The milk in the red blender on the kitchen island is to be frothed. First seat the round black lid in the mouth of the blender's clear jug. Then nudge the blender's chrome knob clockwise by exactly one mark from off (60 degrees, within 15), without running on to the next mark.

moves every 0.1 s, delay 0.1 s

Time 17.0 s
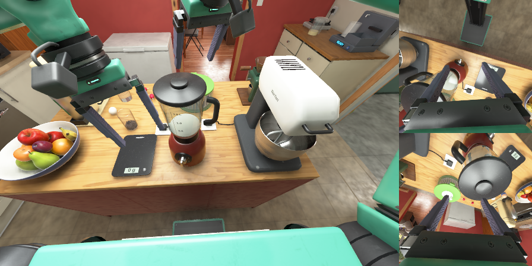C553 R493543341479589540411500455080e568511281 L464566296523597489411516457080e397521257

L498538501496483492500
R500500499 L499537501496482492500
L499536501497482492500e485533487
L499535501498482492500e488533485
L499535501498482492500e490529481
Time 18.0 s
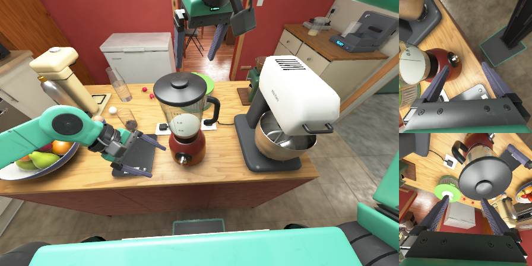C553 R493543341479589541411500455080e568511282 L462604299553584506464530412080e384552241

L500527502501482492500e499510477
L500525502502482492496
L500524502502482493500
L501523503502482492490
L502521502503482492500e501497489
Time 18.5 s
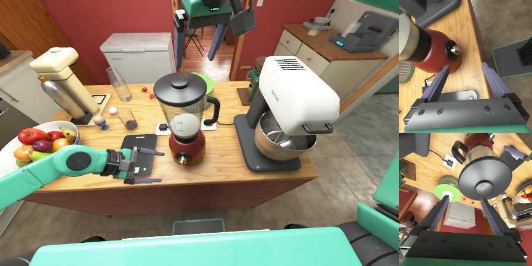C553 R493543341479589541411500455080e568511282 L462619301559576527499534406070e384558229

L501519502503483492494e500493492
L502518502504483492500e499494497
L502516503504483492495e499497502
L504513501504484491500e500501505
L503511501504484492494e501507501
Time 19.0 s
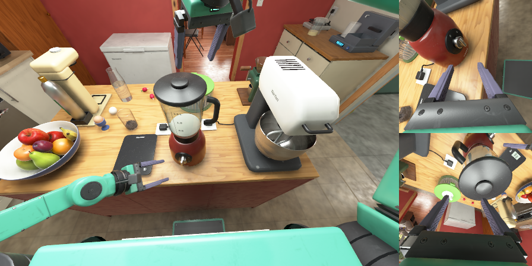C553 R493543341479589541411500455080e568511282 L463629302559564550534537413059e385556226

L502511501504484492500e501509505
L504508501506484491495e498506519
L505506501506484490500e498503531
L505505500505484490494e500507537
L506503500506485490500e503513538
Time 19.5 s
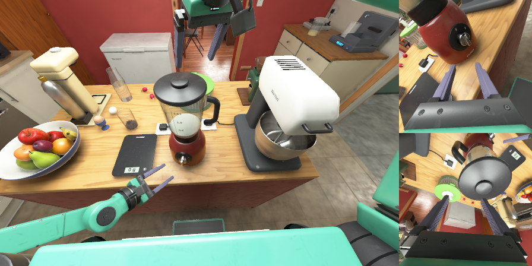C553 R493543341479589541411500455080e568511282 L465633303551549571563535431042e384559233

L507500500507485489494e507521534
L508497499507485488500e510527528
L509496498507485488500e512531521
L510494498507486488500e514534514
L510492497507486487500e515535507
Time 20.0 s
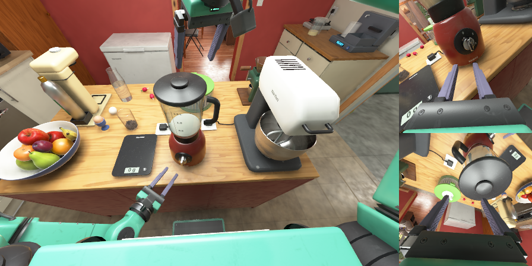C553 R493543341479589541411500455080e568511282 L470633303536529589587524457036e389574250

L511490496507486487500e517535503
L512488496507487487497e519533503
L512488496507489487500e521530505
L512487495507490487500
L510489496505492490500
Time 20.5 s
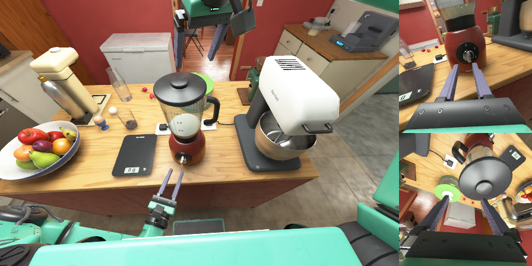C553 R493543341479589541411500455080e568511282 L475627301520510597598505479033e399591253

L507492497503495494500
L504496498502498497500
hold
L500499499
L500499499500500500500
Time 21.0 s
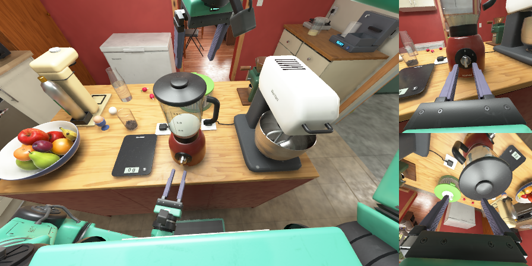C553 R493543341479589541411500455080e568511282 L477625300516506599599500484033e402594253

hold
L502499503
L503500508
L504500513
L504500517
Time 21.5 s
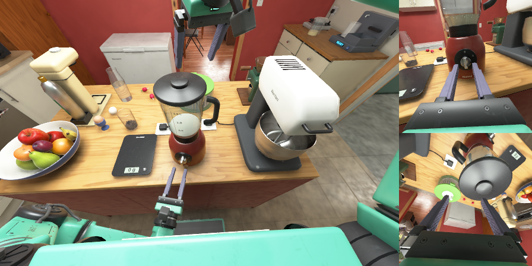C553 R493543341479589541411500455080e568511282 L478625304516506599599500484033e403594254

L503500515
L502501509
L501500503
hold
L500499499500499500467
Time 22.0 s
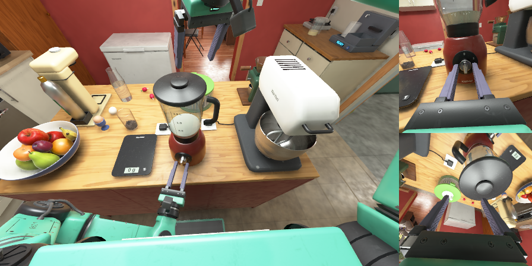C553 R493543341479589541411500455080e568511282 L479626308516506599599500484033e404594255

hold
hold
hold
hold
hold
hold
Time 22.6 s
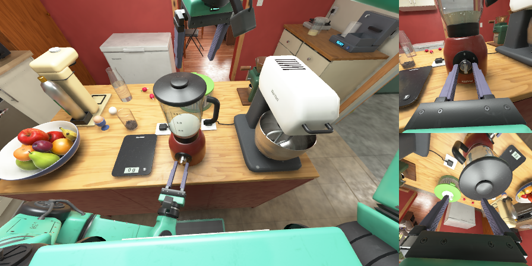C553 R493543341479589541411500455080e568511282 L479626308515506599599500485022e404594256

hold
hold
L501499499502501510500
L501499499504502524500
L501499499507503539500e501497507
L501499499508503549500
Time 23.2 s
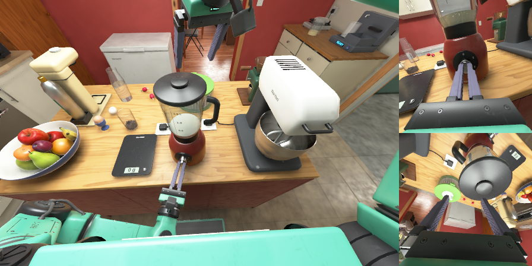C553 R493543341479589541411500455080e568511282 L479626308515506599596523484008e404594257

L501499499508503550500
L500499499507503545500
L500499499505502533500
L500499499503502519527
L500499499502501508500
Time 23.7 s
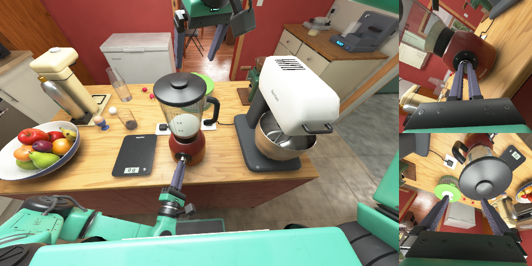C553 R493543341479589541411500455080e568511282 L479626308515506599555582486008e404594258

L500499499501500503500e501499504
hold
hold
L501499496
L500499492500500499515
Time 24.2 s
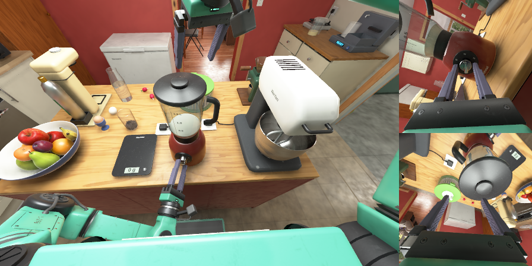C553 R493543341479589541411500455080e568511282 L479626308515506599548587487035e405593259

L498498484
L496498476500500500522
L496498472e495503483
L496498471500500500507e495504479
L497498476e496503484
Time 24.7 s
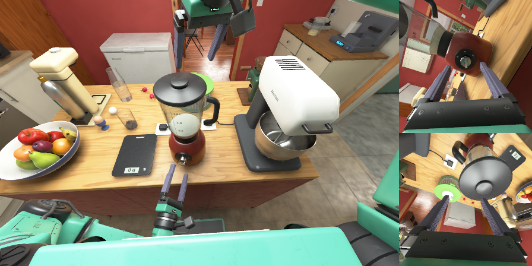C553 R493543341479589541411500455080e568511282 L477625299516506599549586487072e403594254

L498498485
L499499493
L500499497
hold
hold
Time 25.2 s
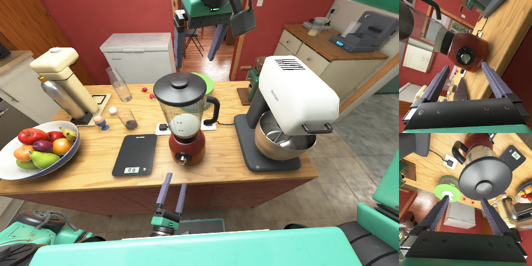C553 R493543341479589540411500455080e568511282 L476625292516506599549586487080e402595250

hold
hold
hold
L501499499
hold
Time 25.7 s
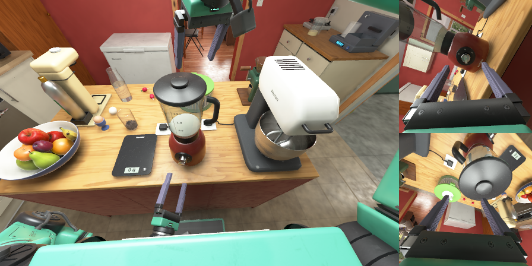C553 R493543341479589541411500455080e568511282 L476625292516506599549586487080e402595250

hold
hold
hold
hold
hold
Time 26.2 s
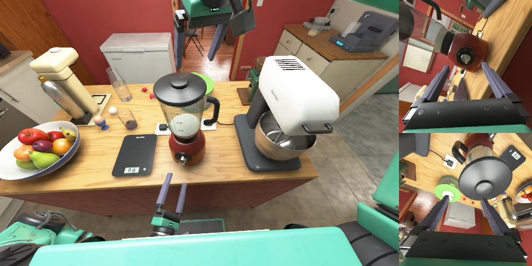C553 R493543341479589541411500455080e568511282 L477624292516506599549586487080e402595250

hold
hold
hold
hold
hold
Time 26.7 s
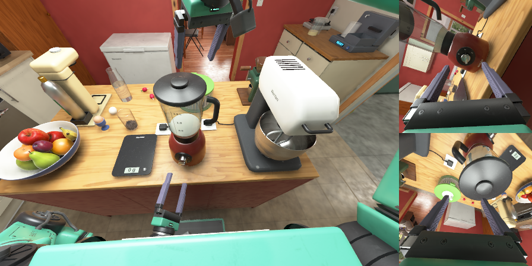C553 R493543341479589541411500455080e568511282 L477624292516506599549586487080e402595250

hold
hold
hold
hold
hold
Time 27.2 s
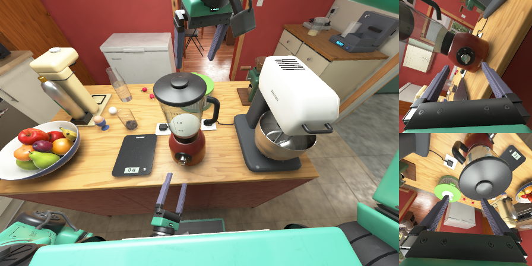C553 R493543341479589541411500455080e568511282 L477624292516506599549586487080e402595250

hold
hold
hold
hold
hold
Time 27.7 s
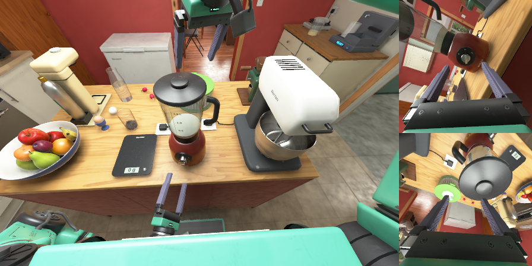C553 R493543341479589541411500455080e568511282 L477624292516506599549586487080e402595250

hold
hold
hold
hold
hold
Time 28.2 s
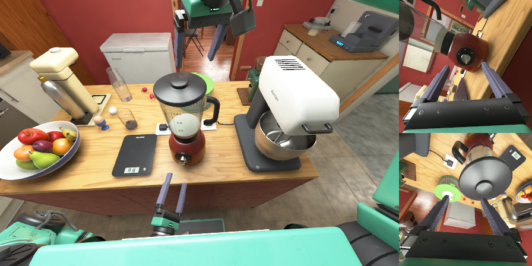C553 R493543341479589541411500455080e568511282 L477624292516506599549586487080e402595250

hold
hold
hold
hold
hold
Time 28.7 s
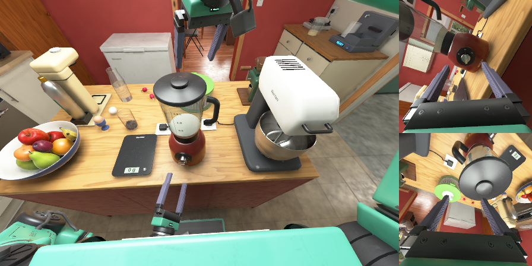C553 R493543341479589541411500455080e568511282 L477624292516506599549586487080e402595250

hold
hold
hold
hold
hold
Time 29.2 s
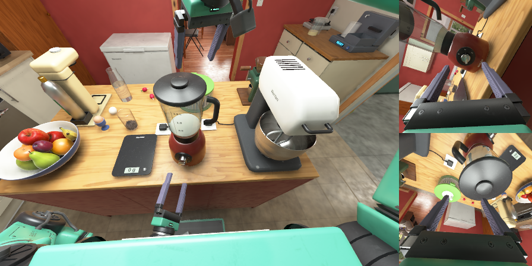C553 R493543341479589541411500455080e568511282 L477624292516506599549586487080e402595250

hold
hold
hold
hold
hold
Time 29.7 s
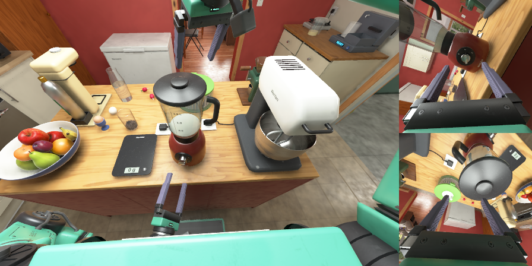C553 R493543341479589541411500455080e568511282 L477624292516506599549586487080e402595250

hold
hold
hold
hold
hold
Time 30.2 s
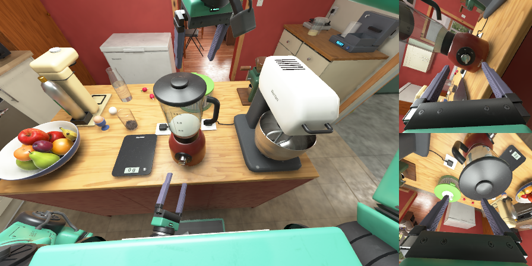C553 R493543341479589541411500455080e568511282 L477624292516506599549586487080e402595250

hold
hold
hold
hold
hold
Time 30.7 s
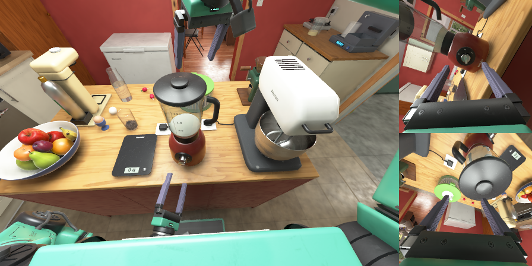C553 R493543341479589541411500455080e568511282 L477624292516506599549586487080e402595250

hold
hold
hold
hold
hold
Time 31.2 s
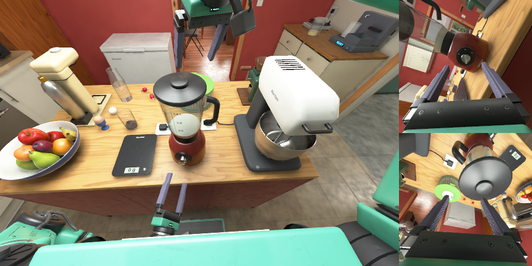C553 R493543341479589541411500455080e568511282 L477624292516506599549586487080e402595250

hold
hold
hold
hold
hold
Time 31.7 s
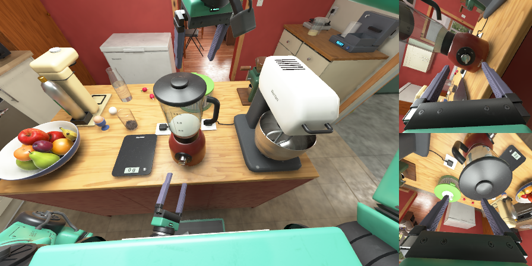C553 R493543341479589541411500455080e568511282 L477624292516506599549586487080e402595250

hold
hold
hold
hold
hold
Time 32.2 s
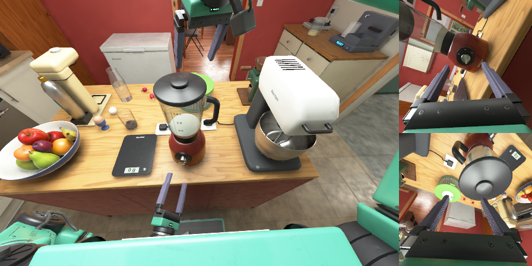C553 R493543341479589541411500455080e568511282 L477624292516506599549586487080e402595250

done
